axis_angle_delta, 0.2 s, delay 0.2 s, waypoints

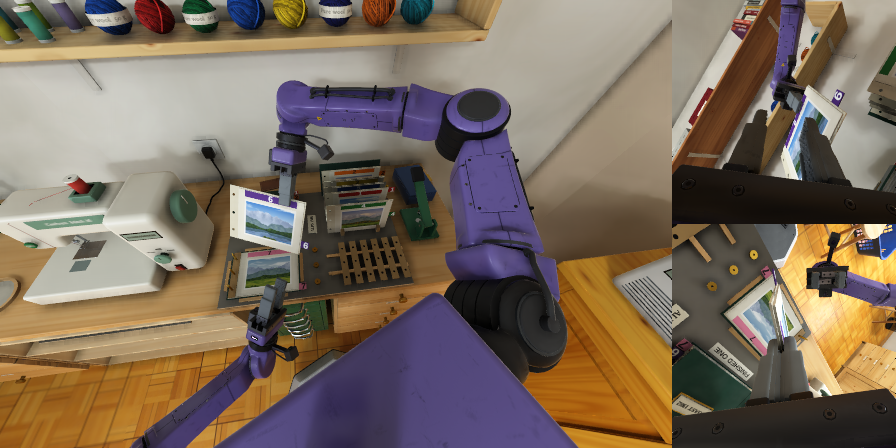R 498 -127 1012, -35 42 -84, -59 59 55, 4. L 352 -16 903, 42 -57 71, 42 -57 -70, 36. Base. Head -31 54. Camera 113 -38 1424, 50 -31 -81, -52 -85 0

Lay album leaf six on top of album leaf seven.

right position: -5.6 2.4 1.7; rotation: 0.53 0.68 -0.51 14.0; gripper: 0.0
left position: 0.6 -0.9 1.1; rotation: -0.31 0.94 -0.10 0.3
base: 0.0 0.0 0.0
